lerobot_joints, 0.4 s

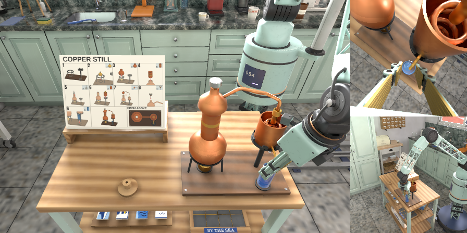R joints -36 50 100 -15 43 -30, 662 382 112, -6 -26 -96, -98 22 0, 41. Torso joints 151. Base. Camera 1178 471 702, -52 -55 -65, -73 69 0
{"j1.pos": -35.7, "j2.pos": 50.1, "j3.pos": 99.6, "j4.pos": -14.7, "j5.pos": 42.9, "j6.pos": -29.7, "grip.pos": 23, "t1.pos": 151.1, "forward.pos": 0.0, "left.pos": 0.0, "turn_left.pos": 0.0}

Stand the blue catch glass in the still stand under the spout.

{"j1.pos": -35.8, "j2.pos": 50.5, "j3.pos": 100.0, "j4.pos": -15.2, "j5.pos": 41.7, "j6.pos": -29.0, "grip.pos": 29, "t1.pos": 151.1, "forward.pos": -0.1, "left.pos": 0.1, "turn_left.pos": 0.0}
